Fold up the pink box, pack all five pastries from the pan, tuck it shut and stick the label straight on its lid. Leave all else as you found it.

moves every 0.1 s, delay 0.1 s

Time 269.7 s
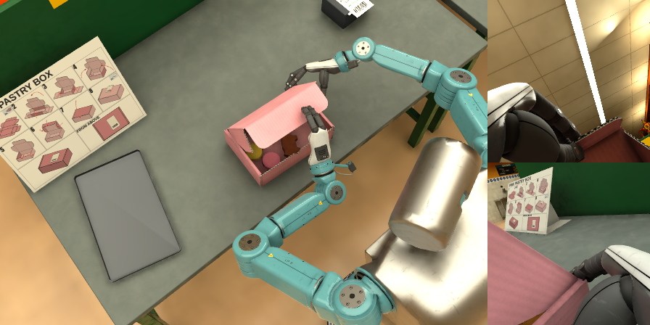C566 R520862466457557430415500552096t515488623i522602626m505604626e621829447 L520827431470510595507599492003t514459624i520443626m504440627e482835337

L496492502489503492500i499499499m500500499
Ri500498501 L499488499486501490500t501502499i499498499m500499499e492484499
Ri500501500 L503486495485500488500t501510500i499493499m500494499e493482502
Ri500504499 L508485490484500488500t501516500i501486499m500489498
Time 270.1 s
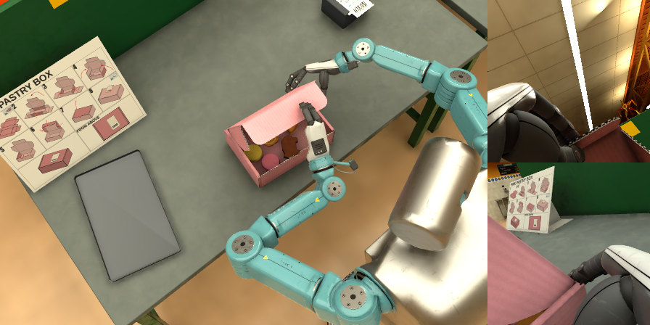C566 R520862465458557430414500552096t516488623i522596627m504606626e621830447 L520823431475528593518595476007t514461624i518440625m504437626e478830335

Ri499505499 L511484486484500489500t500519501i501480499m501487498
Ri499505498 L513482484484500490500t500519500i502476498m501482498
Ri499505498 L510481491483499492500t500516500i502486500m500485500e502477514
Ri500504499 L504480504482498496500i501495501m500492501e504469519
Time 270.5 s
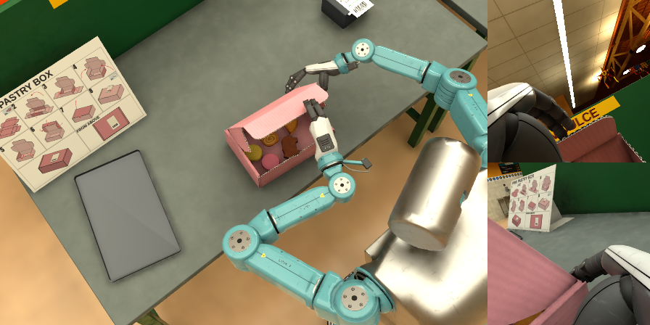C566 R521863465459557429414500551096t516488623i521603625m504606626e621830447 L525816425482555581533581452055t515485624i520414624m504417624e477821339

Ri500503499 L499479514481497500500i501502501m500499501
L496478518481496502500
L496477520481496502500t500501500m500501500
L495478521481496502500
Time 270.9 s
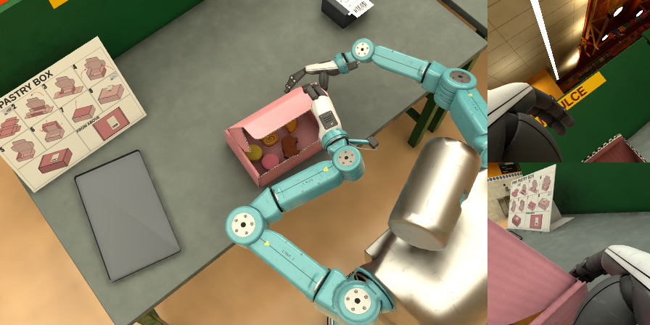C566 R521863465459557429414500551096t516488623i521605624m504606626e621830447 L524808430477573565534568435060t515490624i521415625m504416625e480811346

L494480521481497501500
L493484521482497500500
L492491521482498497500
L490500520483499493500
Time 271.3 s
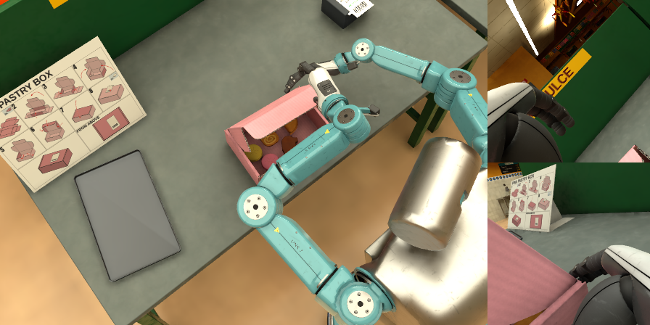C566 R521863465459557429414500551096t516488623i521606624m504606626e621830447 L521801438474587541537549421060t515491624i521416625m504416625e488798354

L488507518484500490500
L486511518485500489500e511494507
L489510514489500491500
hold
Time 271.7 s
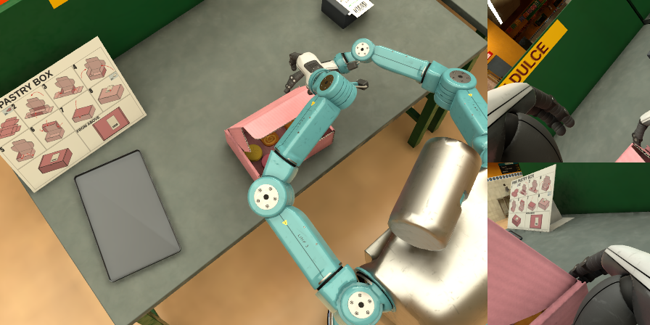C566 R520863465459557429414500551096t516488623i521606624m504606626e621830447 L517805445486597519542523412060t515491624i521416625m504416625e494793359

L499501501
hold
L499500500500500500500
hold
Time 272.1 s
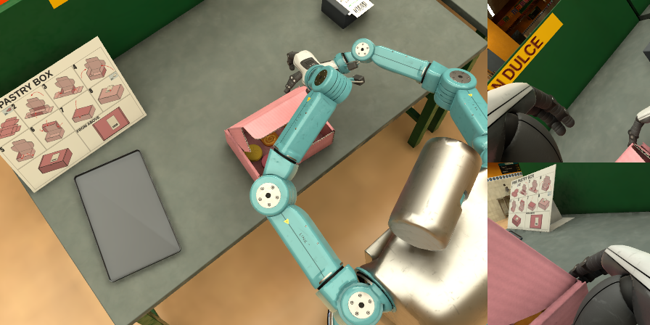C566 R521863465459557429414500551096t516488623i521606624m504606626e621830447 L516805446488598517542520412060t515491624i521416625m504416625e496793360

L500500500
hold
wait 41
L501502499499501500500
R502500497 L508512493495503497500
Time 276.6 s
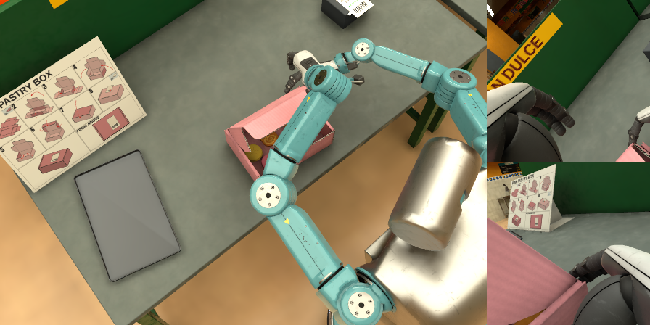C566 R521863465459557429414500551096t516488623i521606624m504606626e621830447 L516806446488598516542520411060t515491624i521416625m504416625e496793360

R504500495 L514523487491505493500
L514525485492504494500
R501500499 L510522486
L508522488
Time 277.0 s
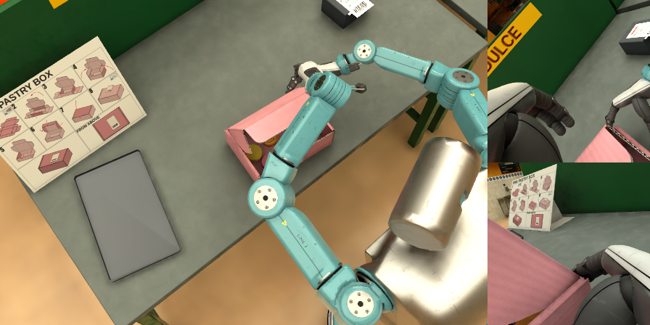C566 R521863463458557429414500551096t516488623i521606624m504606626e623830447 L522815440495600507538509408060t515490624i521416625m504416625e494799359

L507523490t501501500
L506523491
L505524493
L503525496503500502500
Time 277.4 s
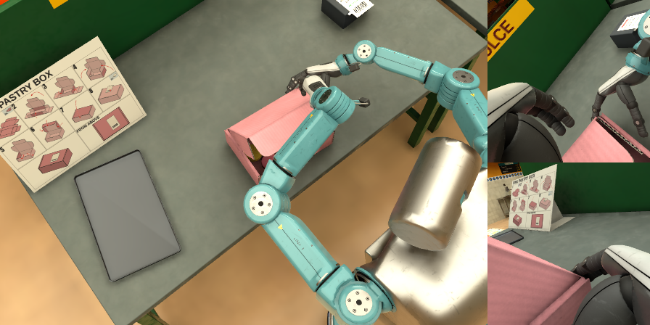C566 R522863463458557429414500551096t515488623i521606624m504606626e623830447 L524823436495600507538508408061t515492624i521416625m504416625e492803358

L500525499507500505500t501499501
L498525502509500506500e492515492
L497525505508500505500t500496501
Ri501499500 L497526505506500504500t500494500
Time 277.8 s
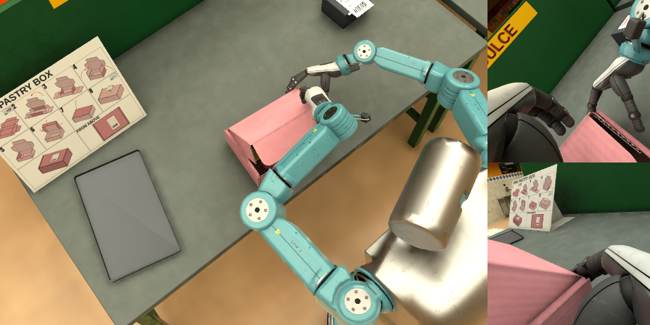C566 R522863463458557429414500551096t515488623i521607624m504606626e623830447 L524833436489598516537519409065t516496625i521416625m504416625e489810355

L497525504504500503500t500492500
Ri501497501 L498517503t500492500
Ri500495501 L498507502t500493500
Ri500493502 L498502501501500500500t500496500i500503500m500501500
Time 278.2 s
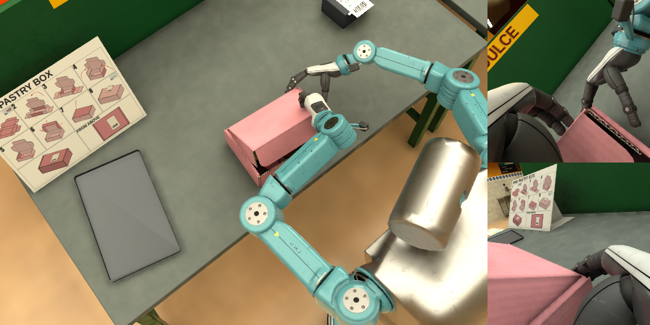C566 R521863463458557429414500551096t515488623i521608623m504606626e623830448 L523841437487597520537524410062t515493624i521416625m504416625e488816354

Ri500491503 Lt500493500i500506500m500502500
Ri500488504 Lt500494500
Ri500487504 Li500504500
L499501501
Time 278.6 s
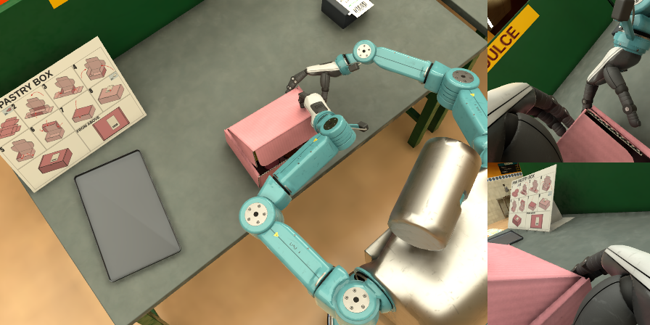C566 R521863464458557429414500551096t515488623i521604625m504606626e623830448 L523841437487597521536525410060t515493624i521418625m504417625e488816353

Ri500488502 Lt500495500i500502500
Ri500489502 Lt500497500i499500500
Lm500499500
Ri500489502 Lt501498500i500499500
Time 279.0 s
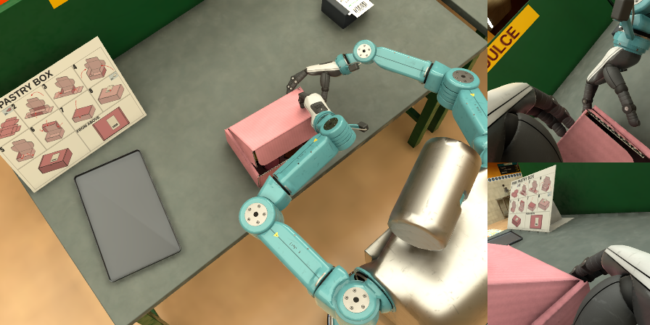C566 R521863464458557430414500551096t515488623i521600625m504606626e623830448 L523841437487597521536525410061t515494624i521418625m504417625e488816353

Ri500490502
hold
Lt500496500i500501500
Ri501491502 Lt500495500
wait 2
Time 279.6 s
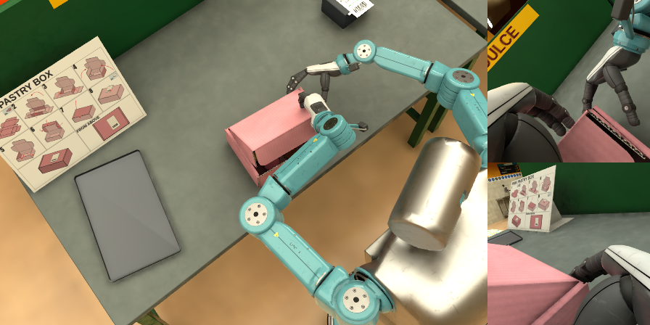C566 R521863464458557430414500551096t516488623i521599626m504606626e623830448 L523841437487597521536524410063t515495624i521418625m504417625e488816353

hold
Lt500496501
Lt500497501i500500501
Li500499500
Lt500494500i500501500m500501500
Ri500492501 Lt501491500i500503500
Li500503500
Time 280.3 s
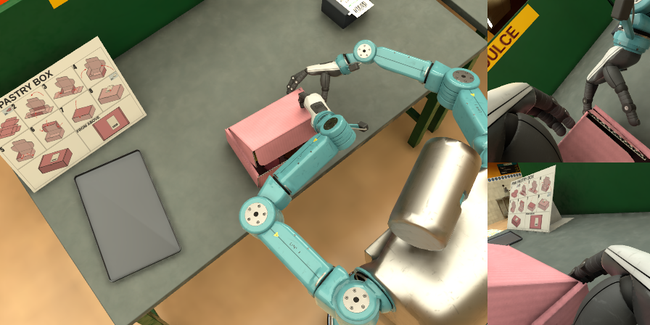C566 R521863464458557430414500552096t516488623i521598626m504606626e623830448 L523841437487597521536524410063t515495625i521418625m504417625e488816353

Ri500493501
Ri500492502
Ri500491502 L499503502501500501500t500494500i500501500
Ri500492502 L499511502504501502500t500495500i500499500
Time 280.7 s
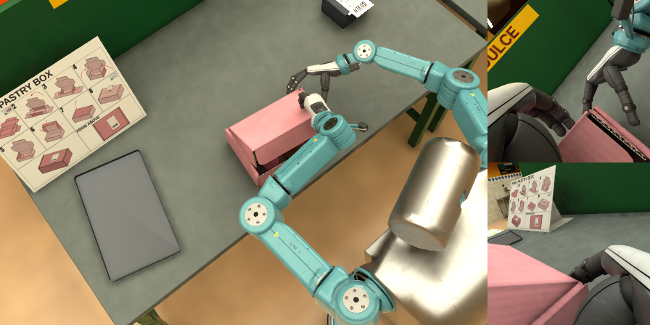C566 R521863464458557430414500551096t516488623i521598626m504606626e623830448 L523841437487597521536524410060t515494624i521419625m504417625e488816353

Ri500493501 L499519501507501504500t501497500m500499500
R500502498 L501523497510500507500t501498500
Ri500494501 L503520493510499507500t501498500i500499500
L505515492506500504500t500498500
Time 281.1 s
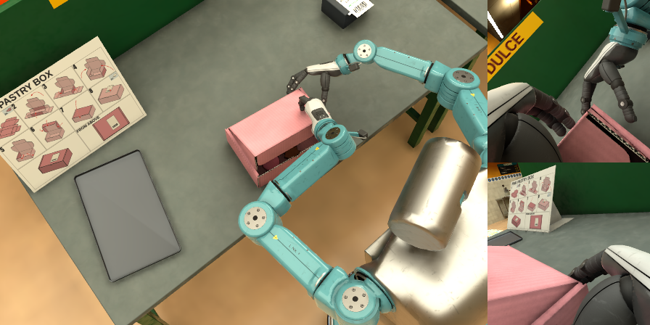C566 R521863464458557430414500552096t516488623i521597626m504606626e623830448 L523847437482594530534534412062t515494624i521418625m504417625e487821351

Ri500495501 L505509494499500500500t500497500i500501500e500502499
L504503497491500495500t500494501i500505500m500501500e502494504
L503501499486500491500t500491501i500507500m500503500e503491506
Ri501497500 L502502500484500490500
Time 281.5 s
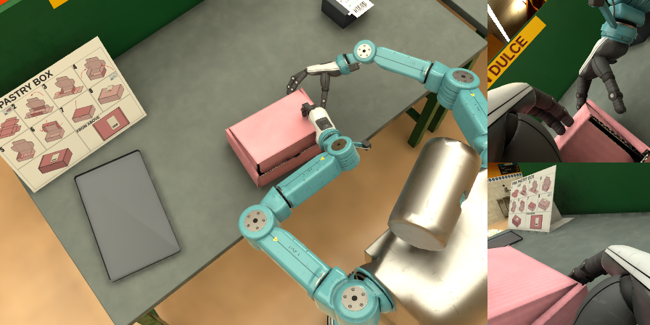C566 R521863464458557430414500551096t516488623i521596627m504606626e623830448 L525851434483595527535532412066t515496624i521415625m504415625e488822351

L501504500484500490500t500492500m500504500
L501507500484501489500t500492500
Ri500496501 L500509500485501489500t500491500
L500510501486500491500t500491500i500505500
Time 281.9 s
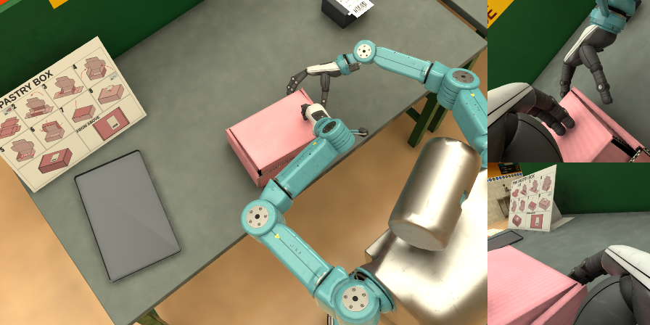C566 R521863464458557429414500551096t516488623i521596626m504606626e623830447 L526852433495600508537509408062t516493625i521417625m504415625e489821353

Ri499495501 L500511501489500493500t500489499i500505499m500504499
Ri499496501 L500510500t500495499i500499500m500501500
L500508499498500499500t499506499i500493500m500497500
Ri500500501 L499504500t499508500m500496501
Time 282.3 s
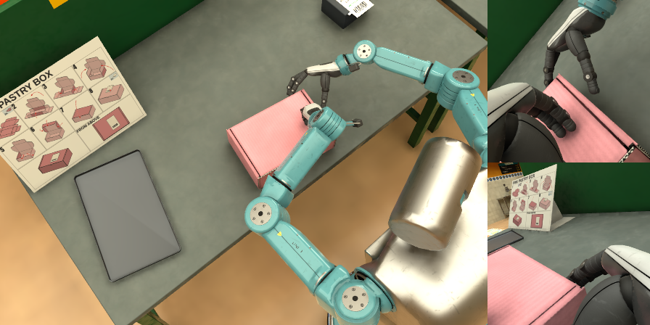C566 R521863463458557429414500551096t516488623i521593627m504606626e623830447 L527856433505600493537492408047t516483624i521422625m504419625e492821355

Ri500502499 Lm500496501
Ri501503499 Li500494500m501496501
Ri501504498 L500501500500500500500i500493500
Ri501508498 Lm501495501
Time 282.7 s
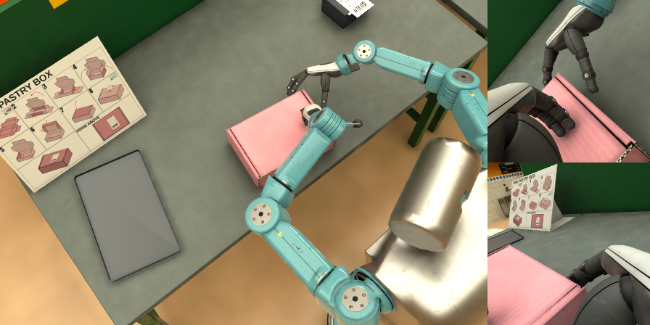C566 R522863463459557429414500551096t516488623i521594627m504606626e623830447 L527856432505600493537492408057t515491624i521419625m504418625e492821355

Ri500509498 L499501501m500495501
L499501501
Ri500504499 Li501498501
Li501499501m500496501
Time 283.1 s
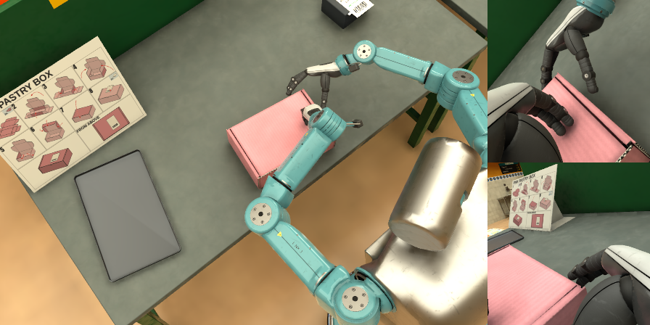C566 R521863463459557429414500551096t516488623i521605624m504606626e623830447 L527856432505600493537492408062t515491624i521413625m504415625e492821355

Li501500501
Li500501500
Lm500497501
Li500501500
Li500502500
hold
hold
Lm500498501
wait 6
Lm500498500
hold
hold
hold
Lm499499500
hold
Li500501499
hold
hold
Lm500499501
hold
Li500499501
Lm501500501
hold
hold
hold
hold
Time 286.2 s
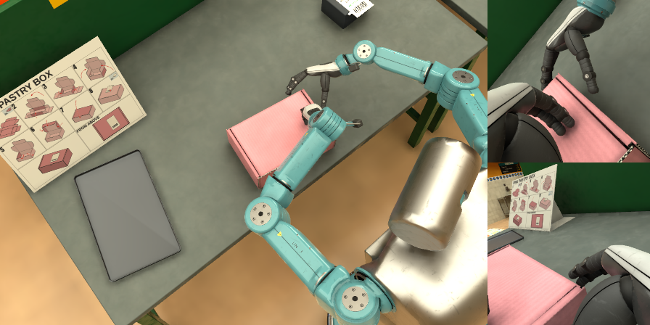C566 R521863463459557429414500551096t516488623i521605624m504606626e623830447 L527856433504600493537492408061t515491624i521415626m504415626e492821355

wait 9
Lm500499500
R501497501t500508501i500493501m500497499 L499498500t500497500i500502500m500503500
R504479504t500513501i500487501m500492499 L493482497t500491500i500507500m500509500
R509459508t499516501i500485501m500489500 L485463495500501500500t500489500i500511500m500511500
R513450511501501501500t499513500i500487500m500487500 L476458491501506500500t501495500i500502500m500501500
R516454515503502501500t500513500i500488500m500488500 L471467490502512501500t501500500i500501500m500502500
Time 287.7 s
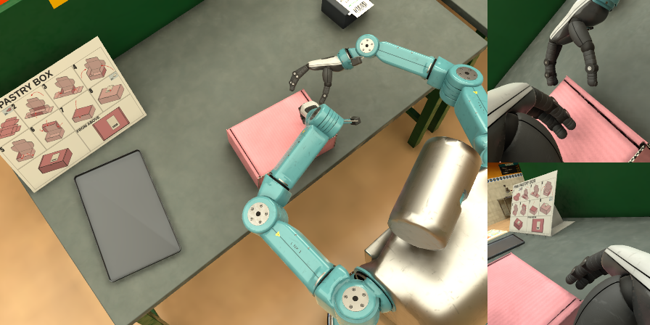C566 R524852465458557430414500551077t515502624i521591625m504597625e627824450 L523846431505600493536492407044t515483624i521423626m504424626e488816353

R522471525508504503500t500514500i500488500m500488500e523484504 L468481490503516501500t500498500i500503500m500503500
R528488533513507506500t500514500i500488500m500488500e529492502 L469491491503518501500t500494499i500508499m500505499
R532500537515508507500t500511500i500488500m500488500 L470498491503519501500t500499500i500503500m500502500
R531506537516508507500t500509500i500488500m500488500 L470500491503519501500t500498500i500503500m500502500
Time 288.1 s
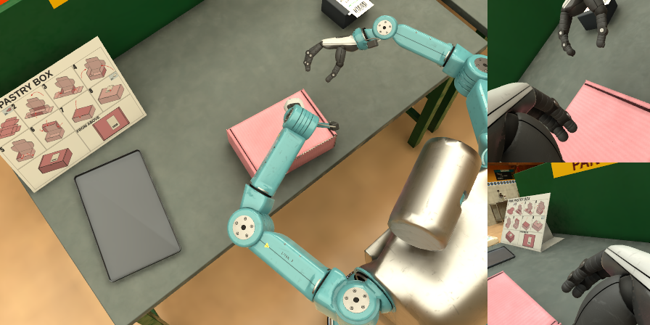C566 R534842477450564442419488557046t515518624i521576625m504581625e638820450 L509839427502600496513496401037t515480624i521428625m504427625e479815343

R530508537516509507500t500508500i500495500m500488500 L470501491503519501500t500500501i500499500m500500501
R531509537516509507500t500502500i500495500m500490500 L470500491503519501500m499500500
R531509537516509508500t500503500m500495500 L470500491504519501500m500499500
R530509537516509508500t500501500i500498500m500500499 L470500491504519501500
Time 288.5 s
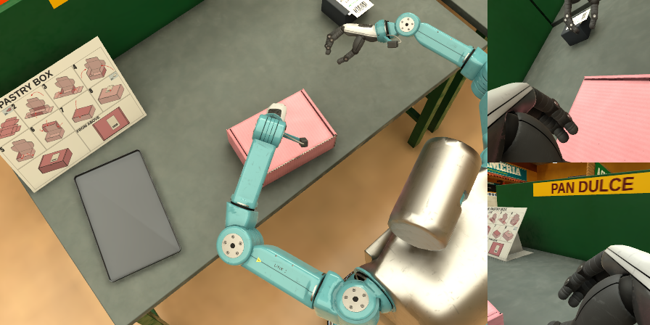C566 R547845493437569465428466561027t515525624i521567625m504567625e648824447 L497839424500600501485501401037t515479625i521427625m504427626e474817334

R530510537516509507500t501508498i500495498m500499499e513512493 L470500490503519501500
R530510537516509507500t501500500i500499500m501500500e509513493 L470500491503519501500
R530510536516509507500t500505499i500496499m500498500 L470501491503519501500
R529510535516509506500t501509498i500494499m500496500 L470501491503519501500
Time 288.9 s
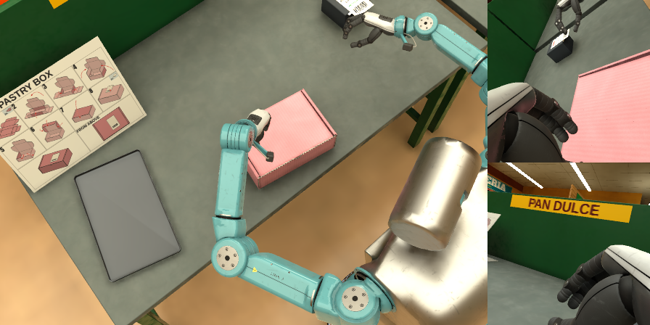C566 R560849510427568490441445559021t516529624i521564625m504567625e652830444 L484839421500600506458506409038t515479625i521427625m504426626e472817330

R527509532516510505500t499499501i500502501m500499501 L470500491503519501500
R524509529516511504500i500504501 L470500491503520502500
R522509525515513502500 L470500491503520502500
R519508521514514500500 L472500492503518501500
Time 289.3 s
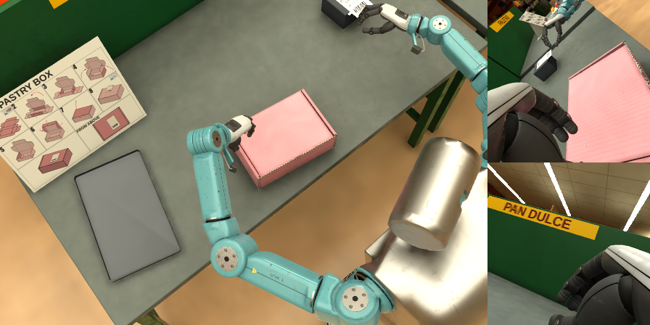C566 R571852524423562517453428552020t515530624i521564625m504565626e651838441 L471839417501599511434509425038t515479625i521427625m504426626e473815333

R515506515514515499500t500499500 L483500494502511501500
R512506512513515498500
R510505509512516497500
R508505507511516496500
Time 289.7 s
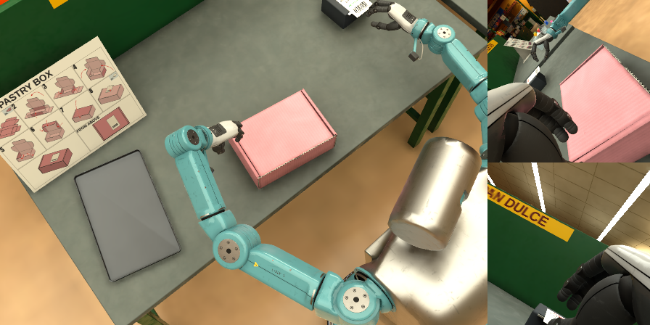C566 R577855530430558541461421547022t515528625i521565625m504566626e652844437 L465839415502599513425511435038t515479625i521427625m504426626e473813335

R507505505511516496500
R507504506510515497500
R505503504506510498500
hold
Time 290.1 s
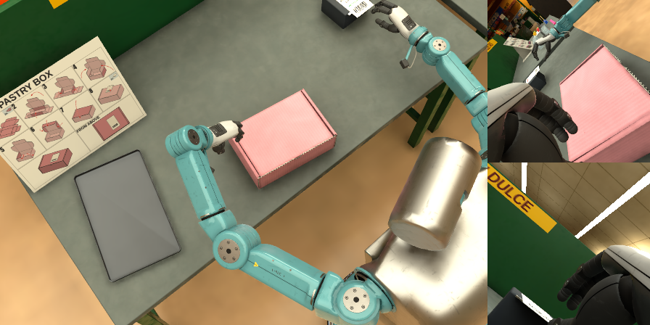C566 R581856534445554564467416542022t515528625i521565625m504566626e651852431 L465839415502599513425510435038t515479625i521427625m504426626e473812335

R500500500
hold
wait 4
R500499500
hold
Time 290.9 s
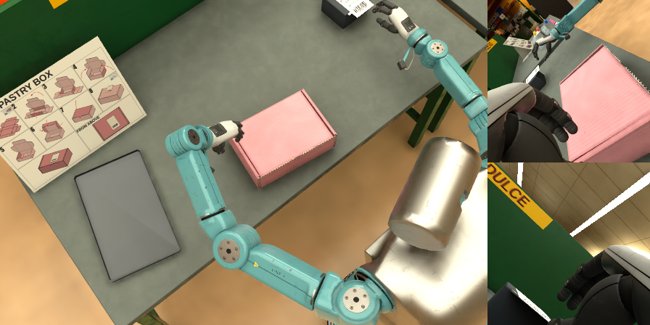C566 R582857534448553567468415542022t515528625i521565625m504566626e650853430 L465839415502599513425510435038t515479625i521427625m504426626e473812335

hold
hold
R492507507502500501500t500503499i500499500m500498499
R484513513503500502500t501507498i500497499m500497499
R481514514t500502500i500499500m500499500
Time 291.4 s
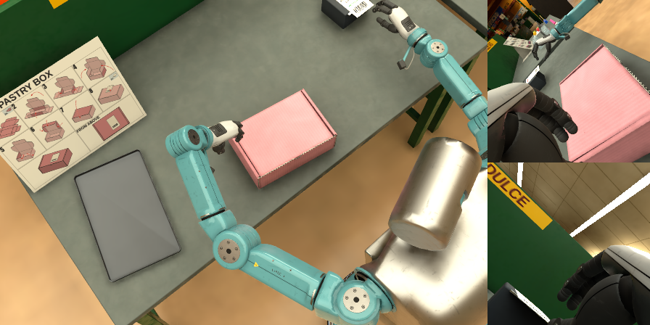C566 R581857536448552568468414541022t515529624i521565625m504565626e647854430 L465839415502599513425510435038t515479625i521427625m504426626e473812335

R485508513t500504499i500498499m500499499 L499500500
R489503513t500506499i500497499m500498499
R490502512t500498500i500500501m499500500
R493501508m500501501
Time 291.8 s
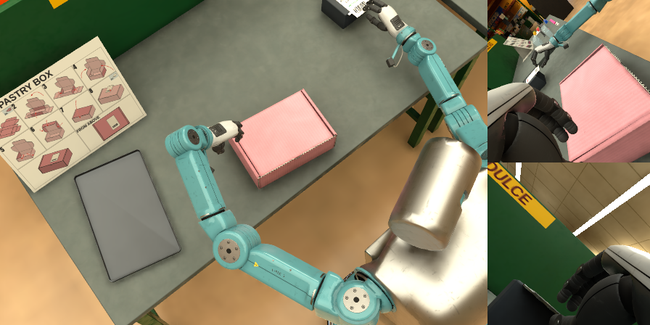C566 R575861541447550568469413540013t515534623i521562624m504563624e631854433 L465839415502599513425510435038t515479625i521427625m504426626e473812335

Rt500494501i500502501
Rt500497501
hold
hold
Rt500505500i500495500m500495500
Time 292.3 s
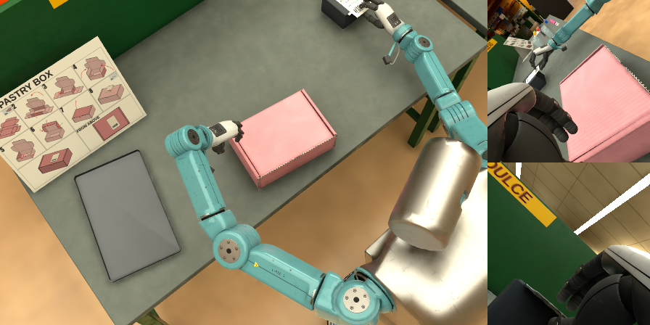C566 R573861544447550568469413540019t515530624i521564625m504564625e628852435 L465839415502599513425510435038t515479625i521427625m504426626e473812335

hold
Rt500505500i500494500m500495500
Rt500504500i500494500m500495500
Rt500504500i500494500m500495500
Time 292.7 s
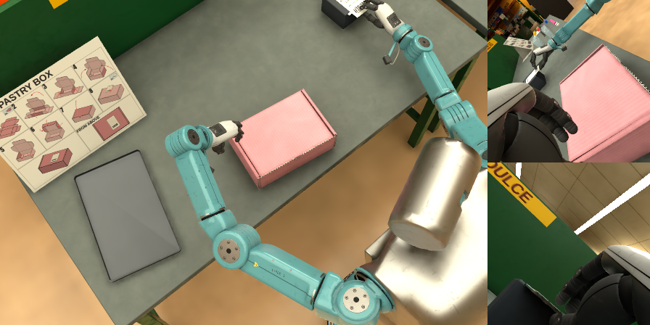C566 R573861543447550568469413540009t515535624i521558626m504559625e628852435 L465839415502599513425510435038t515479625i521427625m504426626e473812335

Rt500504500i500494500m500495500
Rt500504500i500495500m500495500
Rt500501500i500498499m500499500
Rt501508497i499494497m500498498
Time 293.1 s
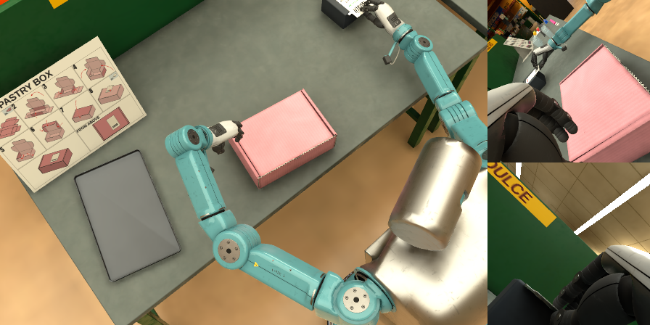C566 R573861543447550568469413540001t515537625i521553626m504553626e628852435 L465839415502599513425510435038t515479625i521427625m504426626e473812335

Rt501516494i499490495m500496497
Rt502521491i499489494m500495496
Rt502520492m500496498
hold
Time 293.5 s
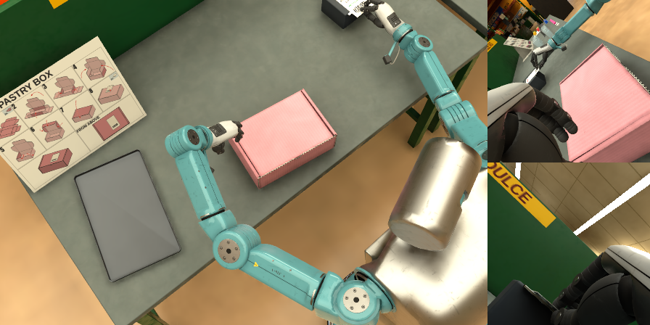C566 R573861543447550569470413539000t515539624i521552626m504553624e628852435 L465839415502599513425510435038t515479625i521427625m504426626e473812335

Rt502516493i498487494
hold
hold
hold
Re494502498
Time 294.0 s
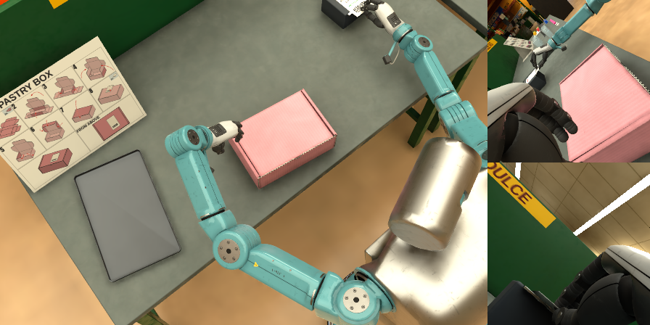C566 R573860543447550569470413539000t515540623i520552625m504553624e628852435 L465839415502599513425510435038t515479625i521427625m504426626e473812335

Re489503496
R500502500e488503496
Re487502497
Re486501497
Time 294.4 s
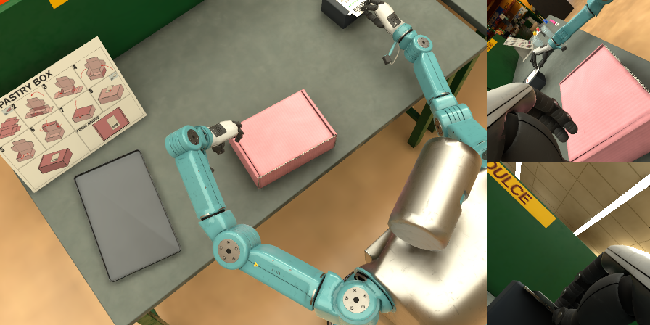C566 R573861543447550569470413539000t515540623i520552625m504553624e624853434 L465839415502599513425510435038t515479625i521427625m504426626e473812335

Re486500497
R500497501
R499492502
R498486503
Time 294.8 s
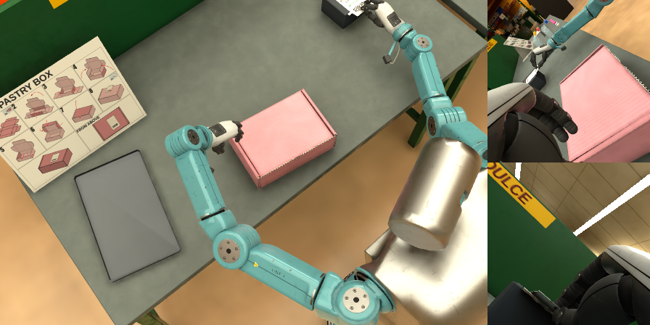C566 R573859544447550568469413540000t515541623i520552625m504552624e620853433 L465839415502599513425510435038t515479625i521427625m504426626e474812335

R497481504
R497476505
R496474506t501514495m500495498
R495471507
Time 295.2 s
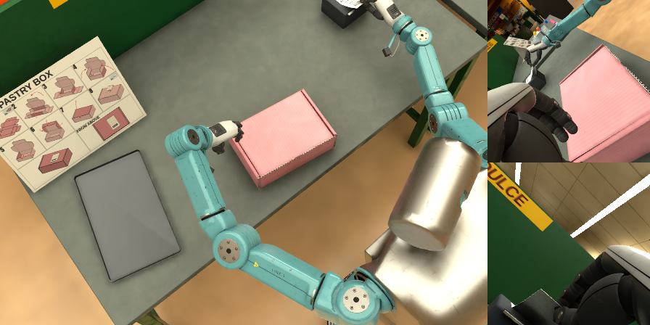C566 R571851545447550568469414540000t515541623i519551625m504552624e620851435 L465839415502599513425510435038t515479625i521427625m504426626e474812335

R495468506
R496465498499500499500
R497464488497500498500
R493475476494499496500
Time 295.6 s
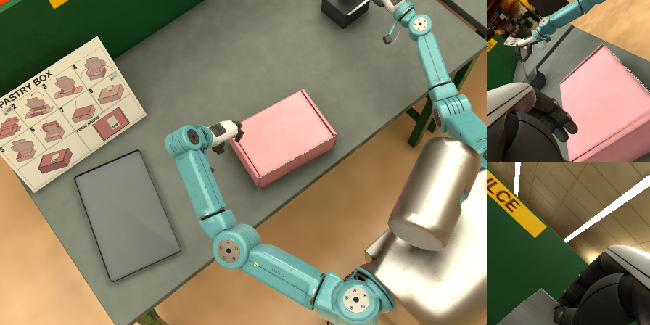C566 R570838546448552568468414541000t514541623i519551625m504552625e623847438 L465839415502599513425510435038t515479625i521427625m504426626e474812335

R487488469491499493500
R484496465488500491500
R482497461486501490500
R481499456485501489500
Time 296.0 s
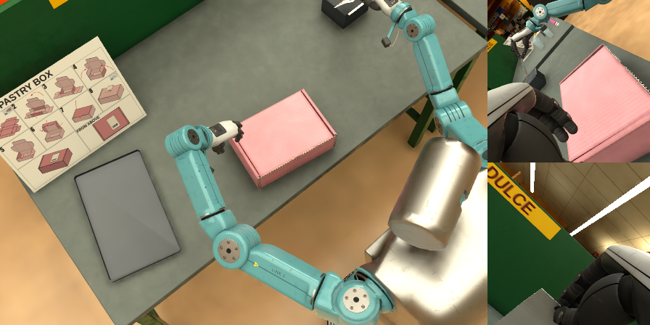C566 R563833530455568558458427554000t514541623i519551625m504552625e622853434 L465839415502599513425510435038t515479625i521427625m504426626e474812335

R479498454484500488500
R479498454484500487500
R478498453484500487500
R476499452484500488500
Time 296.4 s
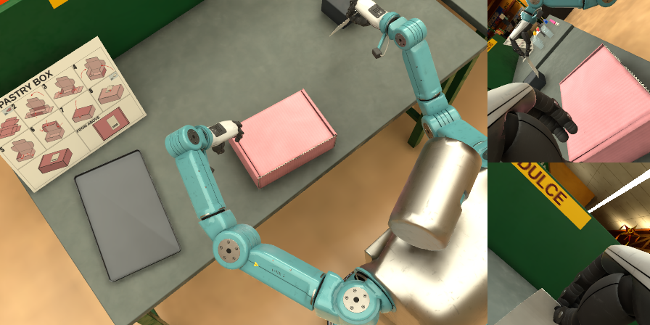C566 R556833513467584542449446567000t514541623i519551625m504552625e616853432 L465839415502599513425510435038t515479625i521427625m504426626e474812335

R475499452486499490500
R474499452490499493500
R472499452494499497500e483500492
R471499453498500500500e491503493
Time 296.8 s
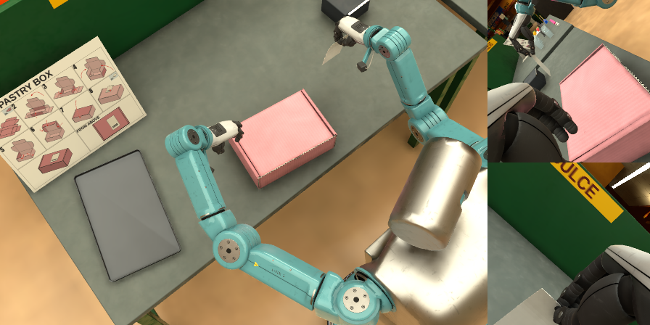C566 R545833492477594527444465575000t514541623i519551625m504552625e607850431 L465839415502599513425510435038t515479625i521427625m504426626e474812335

R470500455502500503500e499506494
R469501455505499506500e503508494
R469501455507499508500e502509493
R469501455508499509500e500507493
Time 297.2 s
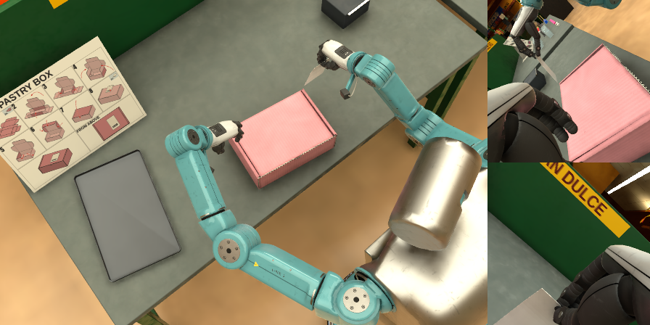C566 R530832471471590533447456572000t514541623i519551625m504552625e605854428 L465839415502599513425510435038t515479625i521427625m504426626e474812335

R468501456508499509500e498504495
R468501456508499509500e494501495
R468501456508500509500t501513495m501494497e491497498
R468501455508500509500e488494499
